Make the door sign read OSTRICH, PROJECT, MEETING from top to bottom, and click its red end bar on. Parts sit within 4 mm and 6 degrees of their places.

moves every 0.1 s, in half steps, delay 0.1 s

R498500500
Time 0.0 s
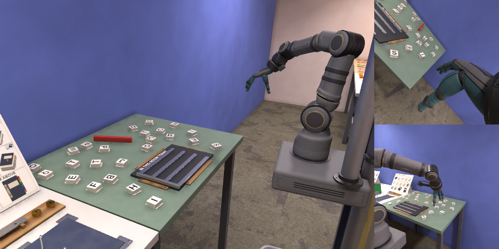C521 R584587595500600500407500536081t513490603i518589604m503590605e636526516

Rm500499500
Ri498500500m500484499
Ri496500500m500463488
Ri496500500m501453468
Ri497500500m502465463
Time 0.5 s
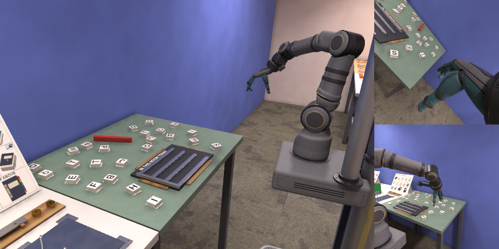C521 R584587594500600500407500536068t513490603i514589604m504552593e636526516

hold
hold
Rm500498494
Rm500500495
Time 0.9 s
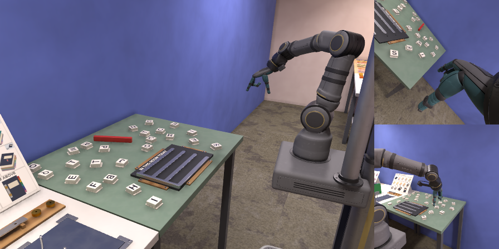C521 R584587594500600500407500536060t513490603i513589604m505537566e636526516

R498494502m500500497
R498480502e500482500
R498462502e500464500
R500448500e500448500
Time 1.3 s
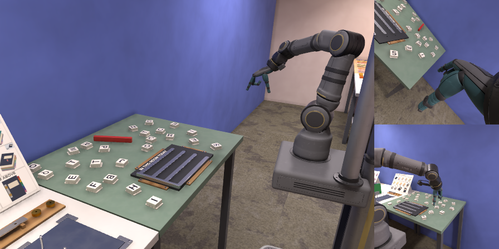C521 R584584595500600500407500536061t513489603i513589604m505536563e636524516

R500448500e500444500
R498458500e500454500
Re498472502
hold
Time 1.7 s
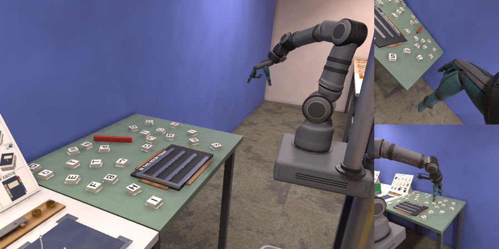C521 R584577595500600500407500536061t513489603i513589604m505536563e636517515

hold
hold
B501501500
B506505498
B515514496
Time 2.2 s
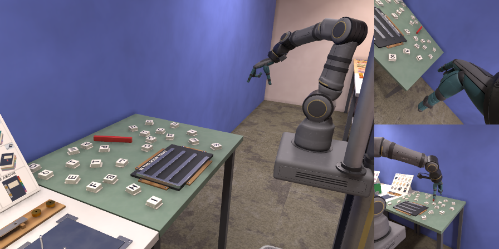C521 R584577594500600500407500536061t513489603i513589604m505536563e635515515

B526523492
R493500497 B536532490
B544538488
B549542486
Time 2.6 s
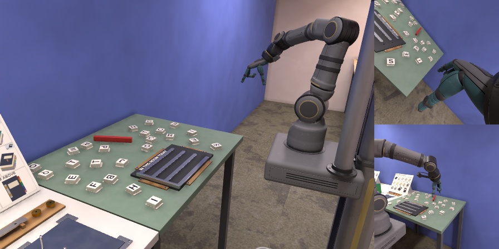C521 R575577591500600500407500538061t513489603i513589604m505536563e624515512

B551544485
B551544486
B547541487
B541536488
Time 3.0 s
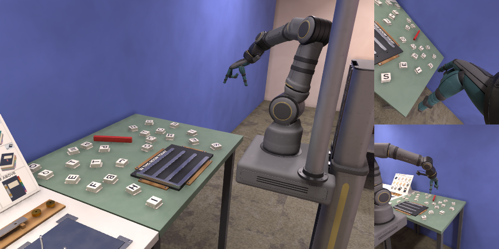C521 R553577585500600500409500541061t513489603i513589604m505536563e599515503

B533529490
B524520493
B512510497
B508504499
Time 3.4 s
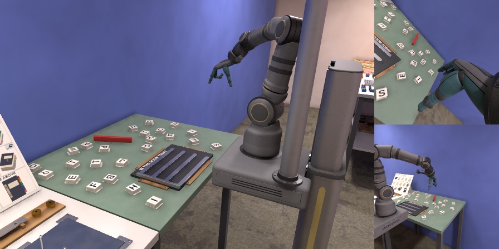C521 R536577581500600500410500544061t513489603i513589604m505536563e581515498

B516502500
B531504500
B546506501
B556507501
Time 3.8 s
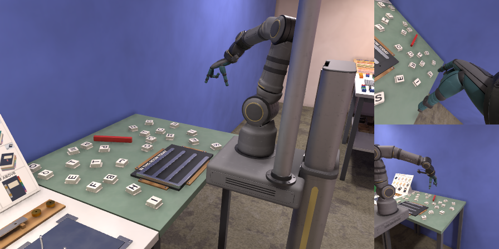C521 R532576582499600500410499544061t513489603i513589604m505536563e575515500

B562507500
B563508500
B561508500
B554507500
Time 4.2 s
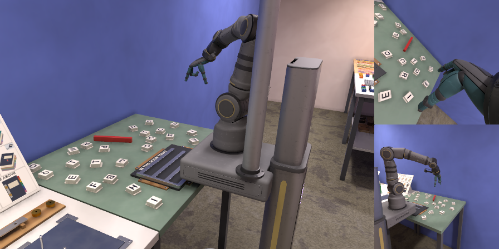C521 R505577591500600500410500544061t513489603i513589604m505536563e547515509

B543505500
B529504500
hold
hold
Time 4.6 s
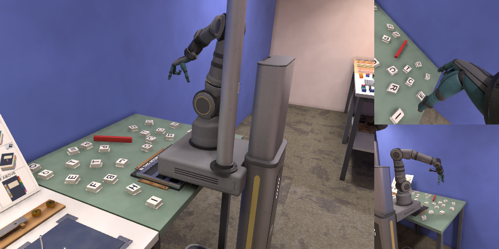C521 R490577597500600500410500544061t513489603i513589604m505536563e534515513

hold
hold
hold
R477508507t500503501i500498501
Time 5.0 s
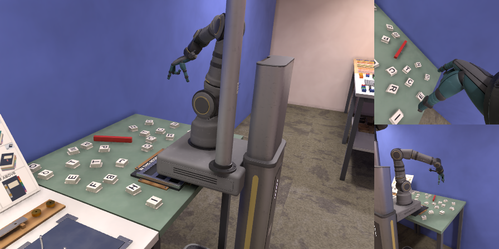C521 R491577596500600500410500544061t513489603i513589604m505536563e535515513

R454518512t500508501i500492501
R412532520500498500500t500511501i500489501
R380542521t500512500i500488500
R357546512500496500500t500511500
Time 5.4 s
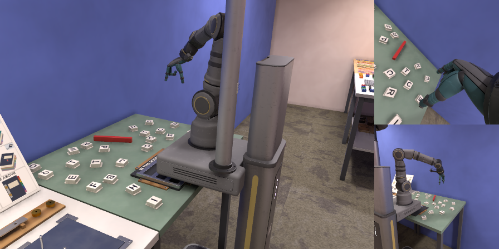C521 R482580598500600500410500544046t513499605i513578606m505536563e528514519

R350548497t500503500i500496500
R352546472t500514500i500489500m500500499
R361546445502498502500t500503500i500497500
R370544423t500509499i500492499
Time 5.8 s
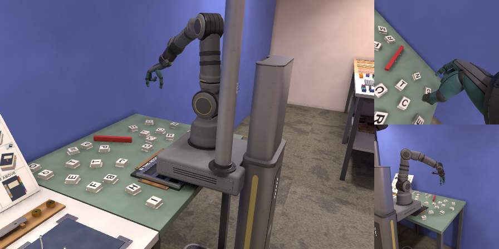C521 R460587598501600499409501542034t513507605i513571606m505536563e517515523

R377544409500496502500t500498500i500502500
R385544399m500500501
R394544393500496500500
R404546384
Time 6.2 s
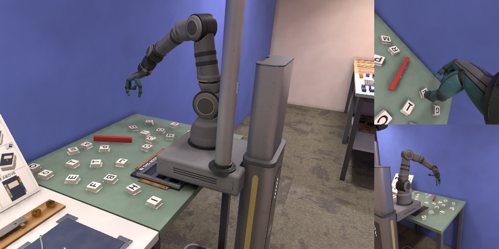C521 R439595584500600500409500541029t513511605i513568605m505536562e512515523

R413548378500496502500
R422550374500496502500
R430554370
R436558369500496500500
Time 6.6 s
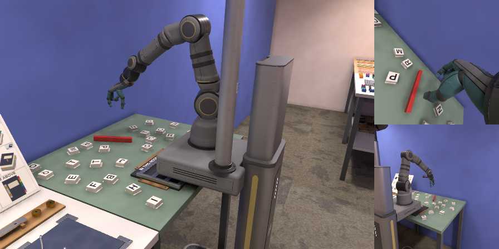C521 R422604561500600500408500539031t513510605i513569606m505536563e504517519

R432562372498496500500
R419562385498496500500
R400558400498496502500
R386556411500496502500
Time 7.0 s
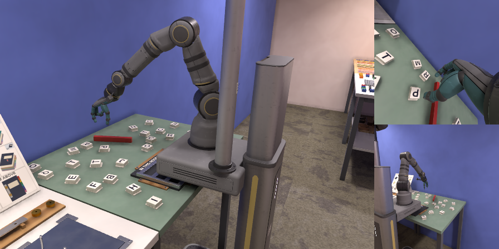C521 R410614539501600500407501537031t513510605i513569606m505536563e492522511

R379556417500496502500e402574440
R379556417500496500500e406586439
R379556417
R379556417498496502500
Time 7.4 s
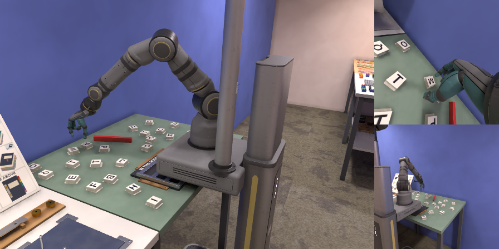C521 R390624525501600500406501535031t513510605i513569606m505536563e476535501

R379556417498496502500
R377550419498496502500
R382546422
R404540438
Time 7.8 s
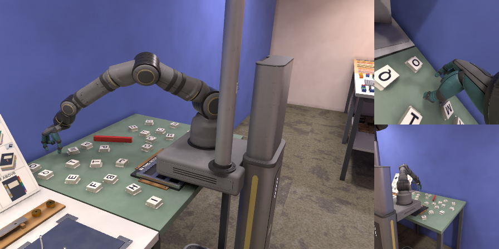C521 R369633510501600500405501533031t513510605i513569606m505536563e464557495

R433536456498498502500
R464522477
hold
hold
